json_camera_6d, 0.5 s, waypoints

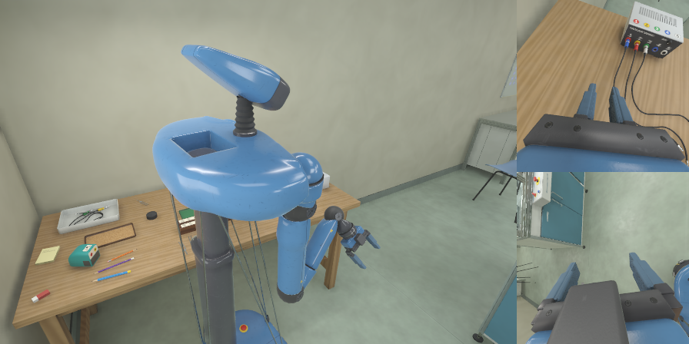R 442 334 1101, 66 74 13, -67 66 -34, 94. L 42 -24 1882, 56 45 69, 60 35 -72, 26. Base. Camera 1763, 0 -90 -44
{"right": {"position": [0.442, 0.334, 1.101], "rotation": [0.334, -0.136, -0.933, -0.672, 0.659, -0.337], "gripper": 0.094}, "left": {"position": [0.042, -0.024, 1.882], "rotation": [0.569, -0.819, 0.076, 0.601, 0.352, -0.718], "gripper": 0.026}, "base": [0.000, 0.000, 0.000]}

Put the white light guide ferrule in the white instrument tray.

{"right": {"position": [0.441, 0.335, 1.102], "rotation": [0.334, -0.132, -0.933, -0.675, 0.657, -0.335], "gripper": 0.094}, "left": {"position": [0.042, -0.024, 1.881], "rotation": [0.569, -0.819, 0.076, 0.601, 0.351, -0.718], "gripper": 0.026}, "base": [0.059, -0.037, -0.091]}
